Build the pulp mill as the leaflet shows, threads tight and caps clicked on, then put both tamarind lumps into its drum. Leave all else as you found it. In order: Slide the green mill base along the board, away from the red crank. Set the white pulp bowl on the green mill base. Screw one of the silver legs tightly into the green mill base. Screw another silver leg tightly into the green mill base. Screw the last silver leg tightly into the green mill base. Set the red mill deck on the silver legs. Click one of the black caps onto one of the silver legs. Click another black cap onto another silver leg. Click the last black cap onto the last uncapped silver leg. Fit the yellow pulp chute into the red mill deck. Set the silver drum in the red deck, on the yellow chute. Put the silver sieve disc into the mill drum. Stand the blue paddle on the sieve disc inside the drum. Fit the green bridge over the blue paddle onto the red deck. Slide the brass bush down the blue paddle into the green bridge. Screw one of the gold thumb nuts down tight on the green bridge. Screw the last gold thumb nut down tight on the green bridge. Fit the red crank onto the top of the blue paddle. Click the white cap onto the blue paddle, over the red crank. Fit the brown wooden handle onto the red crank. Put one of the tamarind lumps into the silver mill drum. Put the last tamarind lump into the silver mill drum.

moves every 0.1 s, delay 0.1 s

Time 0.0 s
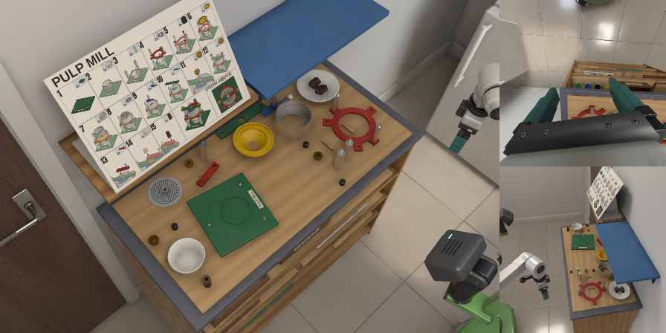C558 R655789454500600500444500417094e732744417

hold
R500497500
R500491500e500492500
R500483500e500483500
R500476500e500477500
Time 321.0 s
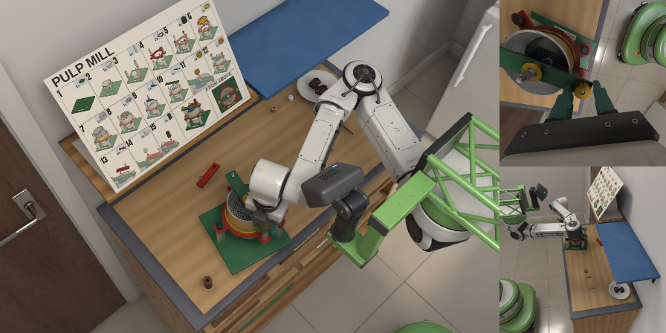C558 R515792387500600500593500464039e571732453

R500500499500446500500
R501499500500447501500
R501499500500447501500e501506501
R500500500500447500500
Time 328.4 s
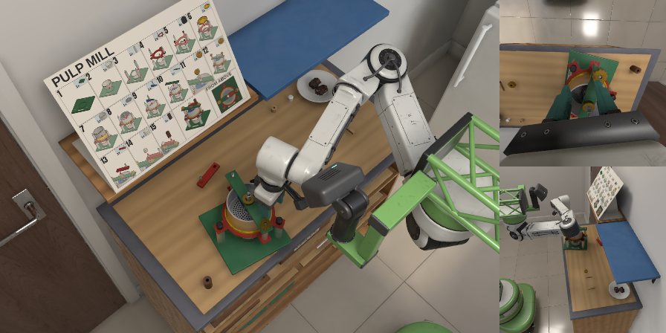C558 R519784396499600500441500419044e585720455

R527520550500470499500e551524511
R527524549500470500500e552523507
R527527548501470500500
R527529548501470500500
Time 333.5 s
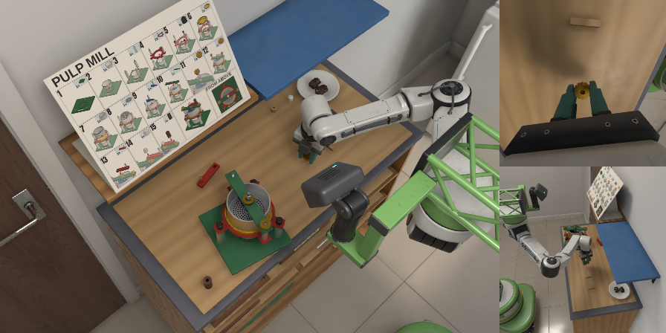C558 R551827461500600501584501446027e635752456

R460465470499500500500e460483509
R460465470
R459466471
R458465473
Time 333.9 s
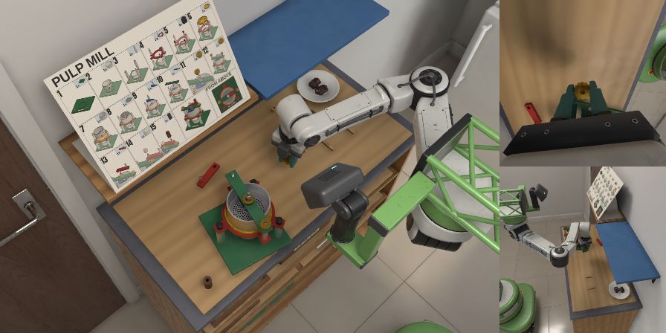C558 R532811448500600500584500445027e619744460

R457466473e451480499
R457466474e451479496
R456467474e452479493
R457468474
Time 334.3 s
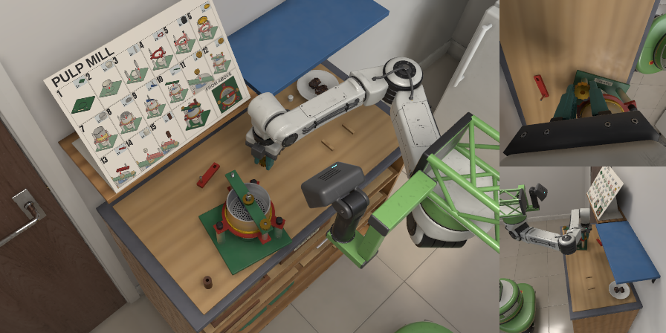C558 R513796437500600500584500445027e599736460

R460469475
R464472478
R472479483
R480486488e479490491
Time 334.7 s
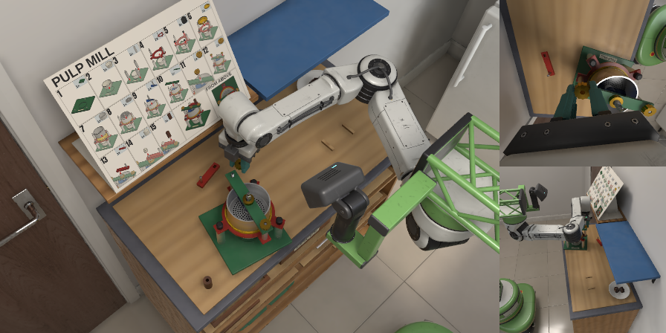C558 R497784427500600500584500445027e580729455

R490493494
hold
hold
hold
hold
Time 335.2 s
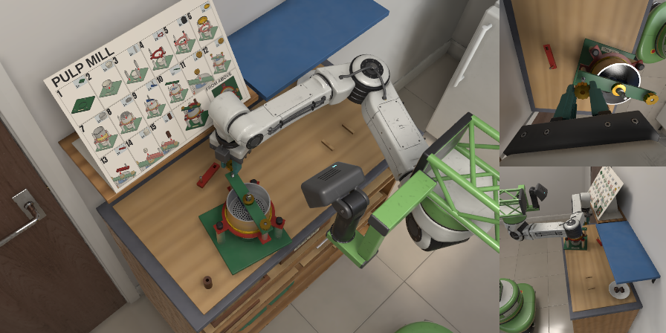C558 R493782425500600500584500446027e575727453

hold
hold
R501500500
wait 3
R500501500
R500503500
R501505500501500500500
R501506499
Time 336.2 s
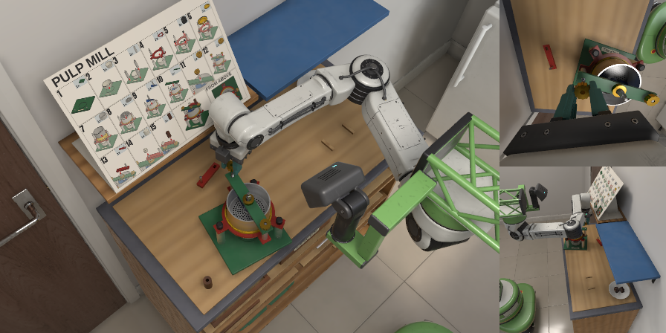C558 R493783425500600500584500445027e575727453

R501506499
R501505500500500499500
R501505500
R500505500
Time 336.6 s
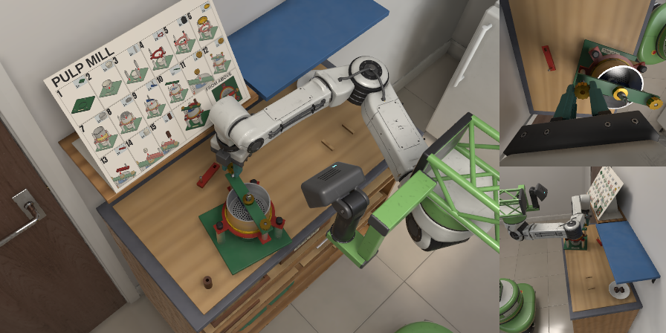C558 R494785425500600501584500445027e575729453

R500505499
R500505499
R500506500
R500506500
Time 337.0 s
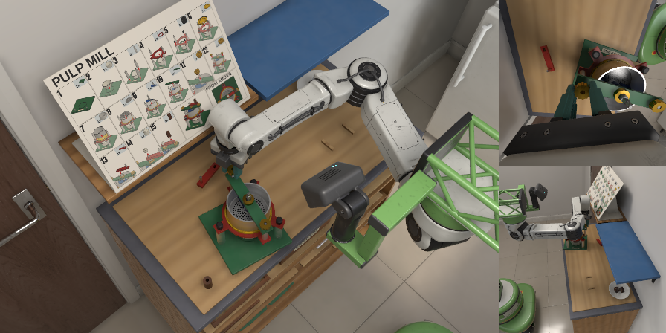C558 R494788425501600501584500445027e574730454

R500505500
R500505500
R500506500
hold
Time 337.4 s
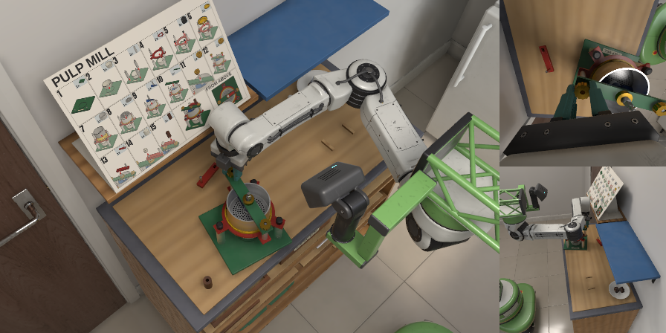C558 R494790425500600501584500446027e574732454

R500499500
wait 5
R501500500501514500500
R501500500501529500500
R501500500500541500500e500494499
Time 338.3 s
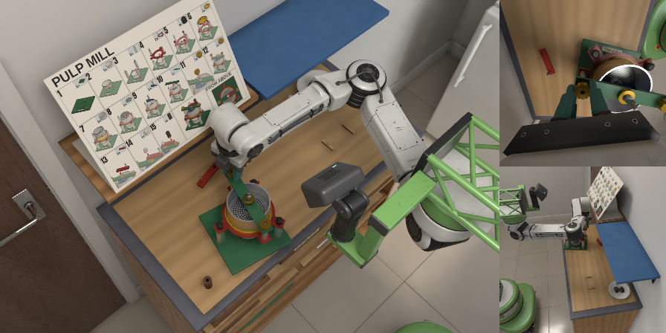C558 R494790425500600501576501435027e574732454

R501500500500549500500
R501500499500553500500e500493499
R501500499500554500500
R501500499500553500500e499491498
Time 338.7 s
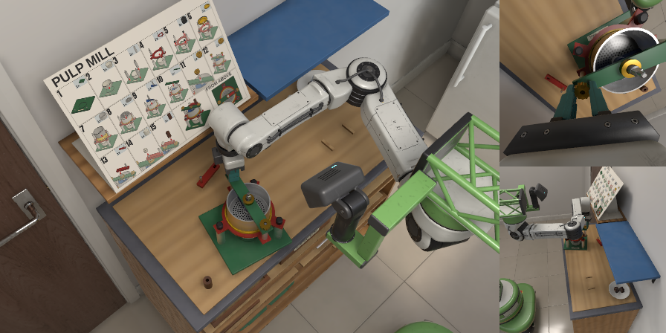C558 R493790425501600501516501401027e574730453

R501500499500553500500
R501500499500554500500e500490498
R501501499500554500500
R501500498500553500500e501490498
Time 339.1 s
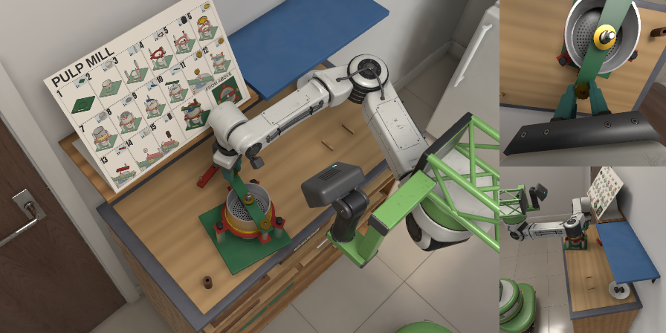C558 R493791426501600500443501418027e574727453

R501500498500553500500
R501500498500554500500e501490498
R501501499499554500500
R501500498499553500500e501488497
